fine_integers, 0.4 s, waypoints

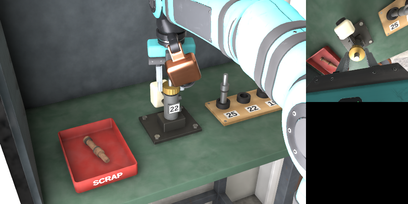R 671 86 957, 0 0 -100, -11 -99 0, 44. Camera -114 244 1453, 82 -11 -56, -16 -99 -3
67108,8640,95742,-31341,1666,20,4431

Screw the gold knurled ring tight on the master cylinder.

67114,8655,95715,-30123,8824,28,3442
